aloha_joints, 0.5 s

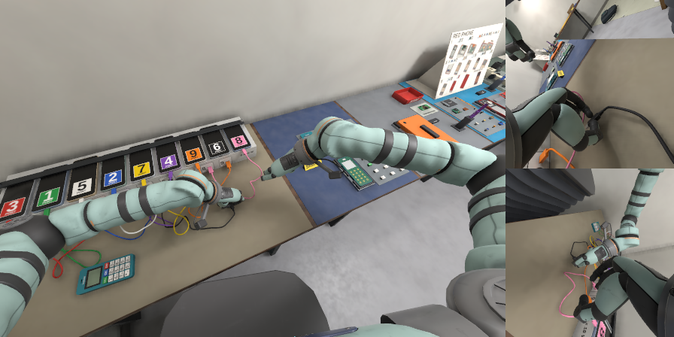R joints 55 68 -54 122 104 -56 -39, 429 -127 890, 36 10 -93, -26 97 0, 18, tips 14 18 90, 14 60 92, 5 37 63. L joints 54 39 -66 112 66 -63 17, 404 6 776, 11 5 -99, -21 98 2, 3, tips 16 -27 91, 16 -47 92, 5 -38 54. Torso joints 219. Base. Head -9 46. Camera 152 -13 1331, 57 -10 -82, -15 -99 2
[0.943, 0.688, -1.158, 1.948, 1.148, -1.099, 0.302, 0.03, 0.016, -0.027, 0.091, 0.016, -0.047, 0.092, 0.005, -0.038, 0.054, 0.968, 1.188, -0.937, 2.136, 1.814, -0.974, -0.679, 0.22, 0.014, 0.018, 0.090, 0.014, 0.060, 0.092, 0.005, 0.037, 0.063, 0.219, 0.000, 0.000, 0.000, -0.149, 0.798]

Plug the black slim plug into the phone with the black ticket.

[0.926, 0.656, -1.172, 1.911, 1.107, -1.123, 0.357, 0.00, 0.016, -0.030, 0.090, 0.017, -0.043, 0.089, 0.005, -0.038, 0.054, 0.968, 1.188, -0.937, 2.135, 1.815, -0.973, -0.680, 0.22, 0.014, 0.018, 0.090, 0.014, 0.059, 0.092, 0.005, 0.037, 0.062, 0.219, 0.000, 0.000, 0.000, -0.149, 0.798]
